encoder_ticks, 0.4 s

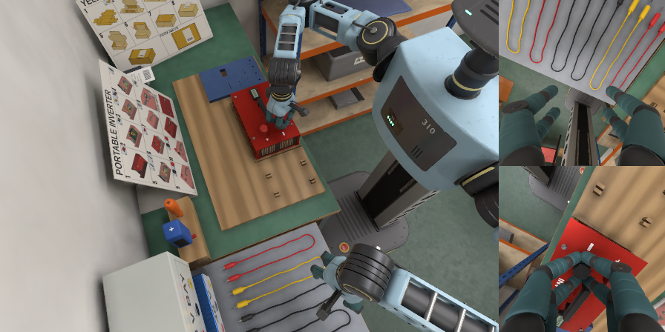R joints 57 74 -55 137 -93 98 -150, 338 -247 109, -1 0 -100, 87 49 0, 0, tips 18 -7 130, 19 6 130, -19 6 130, -19 -7 130. L joints 110 63 -99 116 -78 94 -12, 419 242 183, 0 0 -100, 43 -90 0, 66, tips 18 41 131, 19 -41 131, -19 -41 131, -19 41 131. Torso joints 679. Base. Camera 578 235 896, -10 -43 -90, -93 36 -6
2696,2892,1424,3604,986,3166,342,0,18,-7,130,19,6,130,-19,6,130,-19,-7,130,3301,2764,925,3368,1164,3120,1913,66,18,41,131,19,-41,131,-19,-41,131,-19,41,131,679,0,0,2048

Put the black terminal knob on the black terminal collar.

2691,2895,1421,3606,980,3159,340,0,18,-2,129,19,-3,127,-19,-2,127,-19,0,127,3301,2764,925,3369,1164,3120,1913,66,18,42,131,19,-41,131,-19,-41,131,-19,41,131,679,0,0,2048
